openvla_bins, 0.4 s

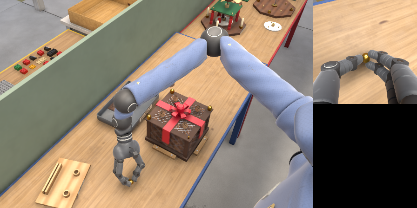R -106 310 1250, 10 94 32, -87 24 -44, 8, tips 0 -15 175, 15 17 177, -15 13 176. Base. Camera 1161, 2 -70 -72

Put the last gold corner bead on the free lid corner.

130 132 124 90 122 99 0 128 128 128 128 128 128 128 128 128 128 128 128
